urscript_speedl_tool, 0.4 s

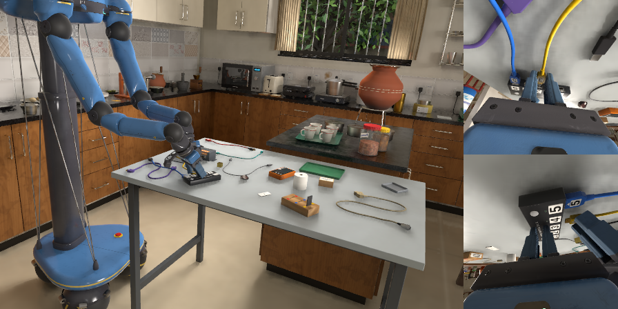R -92 516 1365, 47 82 33, -59 1 81, 12. L -134 531 1436, 25 91 -34, 81 0 59, 19. Base. Camera 556, 2 30 95, 100 -6 0

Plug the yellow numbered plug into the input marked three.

speedl(in_tool([-0.001, 0.000, 0.001, 0.00, 0.01, -0.01]), a=5) # right
rq_move(221) # right
speedl(in_tool([-0.002, 0.003, 0.005, 0.00, 0.00, 0.00]), a=5) # left
rq_move(255) # left
set_base([0.000, 0.000, 0.000])
